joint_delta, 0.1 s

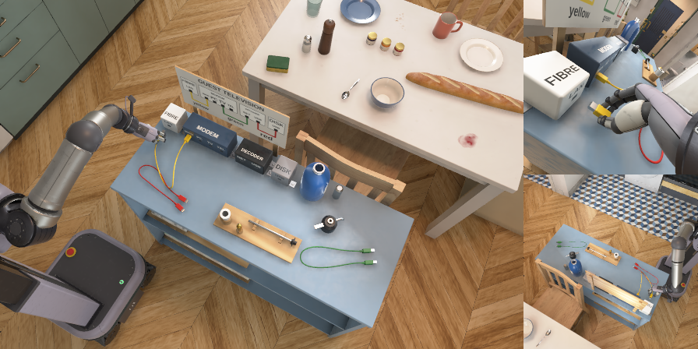R joints 118 8 26 89 92 68 -14, 565 -176 46, 33 -7 -94, -3 -100 6, 11, tips 13 28 104, 21 51 105, 6 52 104, -8 36 47. Torso joints 725. Base. Camera 63 -854 1352, 38 19 -91, 47 -88 1

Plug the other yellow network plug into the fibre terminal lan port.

R457490517400550534394489t503520492i498490497m499491496r500500500
